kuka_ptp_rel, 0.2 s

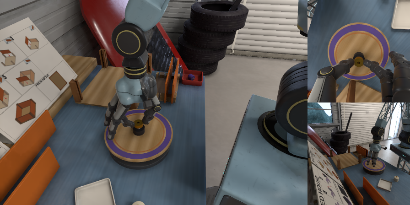R joints 0 13 14 139 -7 28 -29, 461 95 929, 0 0 -100, 65 76 0, 24, tips 0 -25 176, 30 95 177, 0 23 178, -30 96 176. Torso joints 474. Camera 188 466 1383, 39 -67 -64, -86 -51 0

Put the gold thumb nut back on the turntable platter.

PTP_REL {A1 -3.69, A2 -0.17, A3 -4.08, A4 0.00, A5 2.06, A6 -0.14, A7 17.38}
GRIP(9.3)
